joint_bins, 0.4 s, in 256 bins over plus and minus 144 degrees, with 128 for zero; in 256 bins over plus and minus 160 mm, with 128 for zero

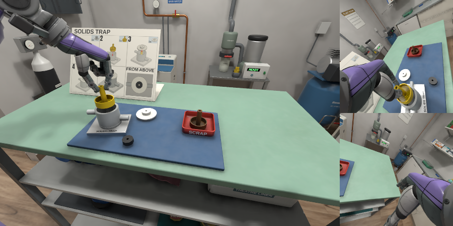R joints 162 49 -77 131 -81 115 -76, 388 -161 217, 0 0 -100, 91 -42 0, 96, tips 15 -12 123, 21 106 124, 4 106 125, -13 107 122. L joints 1 101 55 100 111 -72 -13, 495 358 151, 0 0 -100, -84 55 0, 3, tips 15 -32 124, 16 -57 126, 6 -44 66, -10 -42 59. Torso joints 286. Head 22 34. Camera 204 33 326, 77 31 -56, 38 -93 0

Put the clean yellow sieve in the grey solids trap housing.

128 128 128 128 128 128 128 255 128 128 128 128 128 128 128 128 128 128 128 128 126 125 125 131 125 132 128 1 128 128 128 128 128 128 128 128 128 128 128 128 128 128 128
